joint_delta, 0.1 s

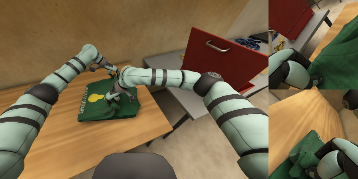R joints 85 28 -71 97 107 -64 3, 400 110 137, 0 0 -100, -13 99 0, 7, tips 11 31 103, 14 51 105, 4 51 105. L joints 72 39 -43 61 123 -92 -28, 608 136 137, 0 0 -100, -12 99 0, 7, tips 15 -33 103, 15 -53 105, 3 -52 104. Torso joints 236. Base. Head 0 42. Camera 148 1 556, 64 0 -76, 0 -100 0

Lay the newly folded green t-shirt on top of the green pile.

R484511497507492505490493t505524489i503482492m500491496 L496484497491484515492493t502475487i501519492m501507497 B500500500 E500500
